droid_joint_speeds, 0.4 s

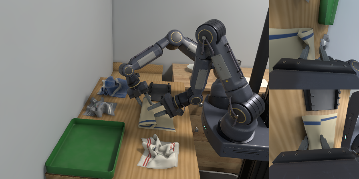R joints -8 64 17 62 -21 91 -58, 484 -48 30, -50 0 -86, -86 0 50, 40. L joints -43 45 -14 139 -142 58 77, 447 74 57, 86 -1 -50, 50 -1 86, 36. Torso joints 485. Base. Camera 418 1105 706, 10 -88 -46, -99 -13 2

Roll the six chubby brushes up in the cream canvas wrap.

[0.00, 0.00, 0.00, 0.00, 0.00, 0.00, 0.00, 0.67, -0.01, -0.02, 0.00, 0.01, 0.01, 0.00, -0.01, 0.67, 0.000, 0.000, 0.000, 0.000]
